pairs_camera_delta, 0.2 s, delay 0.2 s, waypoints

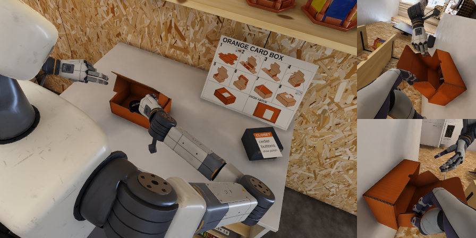R -83 -52 946, 33 -26 91, -90 -38 22, 0, tips 13 42 124, 21 54 125, 6 54 124, -10 43 56, -22 42 51. L -334 -153 957, 41 12 90, -91 -4 42, 90, tips 15 6 125, 24 -99 126, 6 -99 125, -10 -40 66, -21 -39 59. Base. Camera 823, 8 -64 -77

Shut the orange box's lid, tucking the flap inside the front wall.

R: position x=+0 y=-1 z=+2 rotation rx=-0.6 ry=+0.0 rz=+0.8 thumb thumb_x=+2 thumb_y=+27 thumb_z=-13 index index_x=-1 index_y=-15 index_z=-7 middle middle_x=+0 middle_y=-8 middle_z=-4 ring ring_x=+0 ring_y=-1 ring_z=+0 little little_x=+1 little_y=-1 little_z=+1 | L: position x=+12 y=-4 z=+10 rotation rx=-22.4 ry=+4.9 rz=-8.9 thumb thumb_x=+0 thumb_y=-1 thumb_z=+0 index index_x=-1 index_y=+1 index_z=+0 ring ring_x=+0 ring_y=+0 ring_z=+0 little little_x=+0 little_y=+0 little_z=+0 | base forward=+0 left=+1 turn_left=+0.0
